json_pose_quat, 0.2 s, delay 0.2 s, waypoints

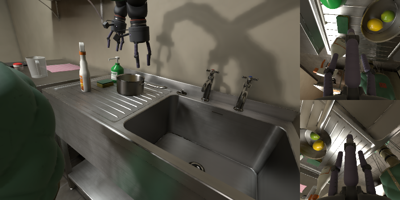R 591 -1 497, 13 -7 -99, -35 -94 2, 48. L 706 290 528, -9 15 -98, 49 -85 -17, 73. Camera 79 -394 610, 77 50 -41, 57 -82 8
{"right": {"position": [0.591, -0.001, 0.497], "rotation": [0.023, 0.982, -0.175, 0.070], "gripper": 0.048}, "left": {"position": [0.706, 0.290, 0.528], "rotation": [0.084, -0.962, -0.258, 0.022], "gripper": 0.073}}

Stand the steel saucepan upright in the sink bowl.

{"right": {"position": [0.662, 0.099, 0.417], "rotation": [0.034, 0.957, -0.265, 0.114]}, "left": {"position": [0.706, 0.295, 0.534], "rotation": [0.086, -0.962, -0.258, 0.020]}}
